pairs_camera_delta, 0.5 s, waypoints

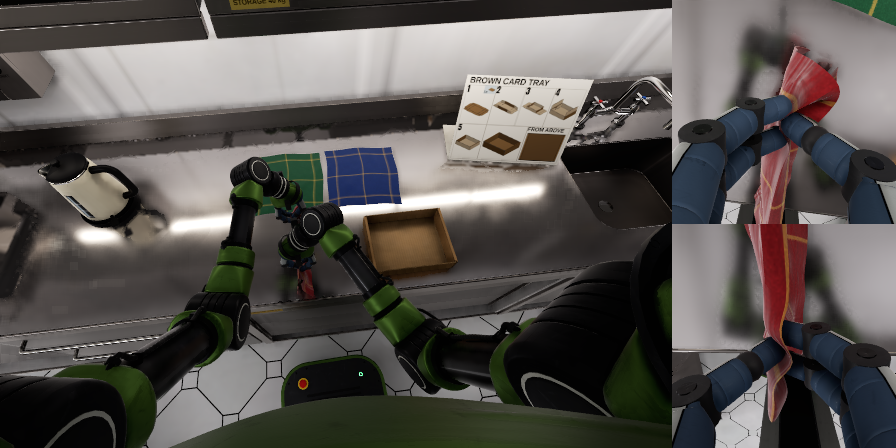R -100 115 864, 0 49 87, 97 -20 11, 0, tips 0 -8 144, 12 2 146, -12 2 145. L -137 -24 941, 0 49 87, 97 -20 11, 0, tips 0 7 146, 12 -4 147, -12 -4 146. Base. Camera 928, 0 -48 -88

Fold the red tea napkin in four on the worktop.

R: position x=+1 y=-1 z=-24 rotation rx=+0.1 ry=-5.2 rz=-9.3 grip=+1 thumb thumb_x=+0 thumb_y=+27 thumb_z=-17 index index_x=+0 index_y=-22 index_z=-12 middle middle_x=+0 middle_y=-21 middle_z=-12 | L: position x=-27 y=+5 z=-28 rotation rx=-0.1 ry=-5.3 rz=-9.1 grip=+1 thumb thumb_x=+0 thumb_y=-31 thumb_z=-20 index index_x=+0 index_y=+26 index_z=-15 middle middle_x=+0 middle_y=+23 middle_z=-13 | base forward=+0 left=+0 turn_left=+0.0
